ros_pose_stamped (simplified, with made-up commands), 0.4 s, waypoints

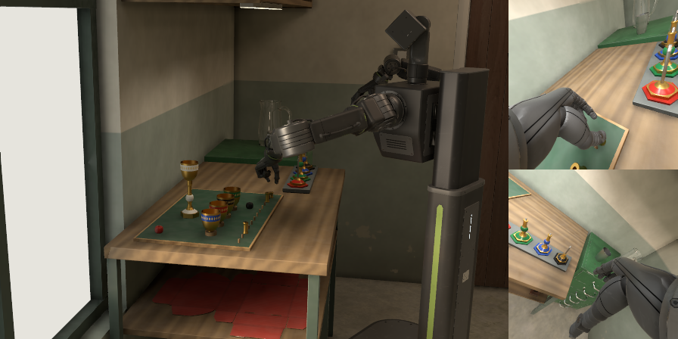R 441 -339 1030, 0 0 -100, 97 26 0, 81, tips 13 -10 103, 18 89 104, 3 90 105, -11 90 102, -24 88 86. L 458 227 831, -2 -34 -94, -100 7 0, 14, tips 13 -21 104, 12 -57 106, 6 -37 62, -8 -34 56, -18 -33 50. Base. Camera -925 1950 1394, 63 -74 -23, -76 -65 1
right_pose: {position: {x: 0.4410, y: -0.3395, z: 1.0297}, orientation: {x: -0.609, y: -0.793, z: 0.000, w: 0.001}}
right_gripper: {position: 0.0806}
right_thumb: {thumb_x: 0.0126, thumb_y: -0.0104, thumb_z: 0.1033}
right_index: {index_x: 0.0177, index_y: 0.0890, index_z: 0.1043}
right_middle: {middle_x: 0.0033, middle_y: 0.0896, middle_z: 0.1053}
right_ring: {ring_x: -0.0105, ring_y: 0.0899, ring_z: 0.1022}
right_little: {little_x: -0.0237, little_y: 0.0878, little_z: 0.0858}
left_pose: {position: {x: 0.4576, y: 0.2268, z: 0.8314}, orientation: {x: 0.673, y: -0.719, z: 0.119, w: 0.128}}
left_gripper: {position: 0.0139}
left_thumb: {thumb_x: 0.0128, thumb_y: -0.0207, thumb_z: 0.1042}
left_index: {index_x: 0.0124, index_y: -0.0574, index_z: 0.1056}
left_middle: {middle_x: 0.0057, middle_y: -0.0370, middle_z: 0.0620}
left_ring: {ring_x: -0.0083, ring_y: -0.0339, ring_z: 0.0560}
left_little: {little_x: -0.0178, little_y: -0.0330, little_z: 0.0504}
base: {forward: 0.0000, left: 0.0000, turn_left: 0.000}

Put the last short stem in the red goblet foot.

right_pose: {position: {x: 0.4410, y: -0.3394, z: 1.0297}, orientation: {x: -0.609, y: -0.793, z: 0.000, w: 0.001}}
right_thumb: {thumb_x: 0.0125, thumb_y: -0.0103, thumb_z: 0.1033}
left_pose: {position: {x: 0.4518, y: 0.2553, z: 0.8111}, orientation: {x: 0.716, y: -0.676, z: 0.127, w: 0.117}}
left_gripper: {position: 0.0141}
left_thumb: {thumb_x: 0.0128, thumb_y: -0.0204, thumb_z: 0.1042}
left_index: {index_x: 0.0124, index_y: -0.0573, index_z: 0.1056}
left_middle: {middle_x: 0.0057, middle_y: -0.0371, middle_z: 0.0620}
left_ring: {ring_x: -0.0086, ring_y: -0.0339, ring_z: 0.0556}
left_little: {little_x: -0.0176, little_y: -0.0330, little_z: 0.0505}
base: {forward: 0.0000, left: -0.0002, turn_left: 0.000}
